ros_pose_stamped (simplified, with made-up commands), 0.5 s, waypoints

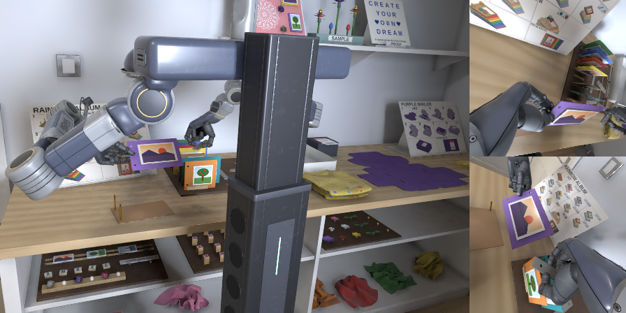R 377 -80 169, 0 -1 -100, 79 61 0, 9, tips 17 30 107, 18 63 108, 6 44 66, -10 41 58, -22 41 53. L 407 155 165, -40 -87 -28, -62 4 79, 0, tips 15 -41 124, 25 -51 126, 6 -53 125, -10 -43 56, -22 -42 50. Base. Camera -763 532 556, 79 -53 -30, -54 -84 6
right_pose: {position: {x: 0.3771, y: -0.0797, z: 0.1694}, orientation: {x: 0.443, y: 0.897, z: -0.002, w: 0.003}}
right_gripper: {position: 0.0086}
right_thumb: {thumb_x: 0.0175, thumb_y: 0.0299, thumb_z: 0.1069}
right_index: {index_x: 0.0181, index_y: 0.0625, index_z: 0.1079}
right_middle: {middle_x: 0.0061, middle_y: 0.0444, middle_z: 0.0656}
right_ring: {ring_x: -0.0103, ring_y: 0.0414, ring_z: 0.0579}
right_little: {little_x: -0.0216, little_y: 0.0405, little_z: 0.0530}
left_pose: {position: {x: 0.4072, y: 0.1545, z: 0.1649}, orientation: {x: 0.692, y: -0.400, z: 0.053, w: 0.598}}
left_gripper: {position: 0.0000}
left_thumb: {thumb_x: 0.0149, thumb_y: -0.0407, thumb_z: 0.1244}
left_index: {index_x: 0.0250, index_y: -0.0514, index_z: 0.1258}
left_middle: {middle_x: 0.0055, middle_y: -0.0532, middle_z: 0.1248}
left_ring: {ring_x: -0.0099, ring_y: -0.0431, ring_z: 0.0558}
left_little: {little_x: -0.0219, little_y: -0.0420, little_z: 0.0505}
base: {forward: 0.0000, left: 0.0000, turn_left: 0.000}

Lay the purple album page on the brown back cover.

right_pose: {position: {x: 0.3133, y: 0.0308, z: 0.1570}, orientation: {x: 0.326, y: 0.945, z: 0.000, w: 0.001}}
right_gripper: {position: 0.0000}
right_thumb: {thumb_x: 0.0171, thumb_y: 0.0326, thumb_z: 0.1051}
right_index: {index_x: 0.0188, index_y: 0.0581, index_z: 0.1066}
right_middle: {middle_x: 0.0061, middle_y: 0.0445, middle_z: 0.0655}
right_ring: {ring_x: -0.0105, ring_y: 0.0417, ring_z: 0.0576}
right_little: {little_x: -0.0212, little_y: 0.0404, little_z: 0.0530}
left_pose: {position: {x: 0.3386, y: 0.2228, z: 0.1079}, orientation: {x: 0.716, y: -0.197, z: -0.146, w: 0.654}}
left_thumb: {thumb_x: 0.0173, thumb_y: -0.0598, thumb_z: 0.1168}
left_index: {index_x: 0.0210, index_y: -0.0394, index_z: 0.1208}
left_middle: {middle_x: 0.0051, middle_y: -0.0462, middle_z: 0.1213}
left_ring: {ring_x: -0.0100, ring_y: -0.0433, ring_z: 0.0557}
left_little: {little_x: -0.0215, little_y: -0.0420, little_z: 0.0504}
base: {forward: -0.0001, left: 0.0000, turn_left: 0.000}
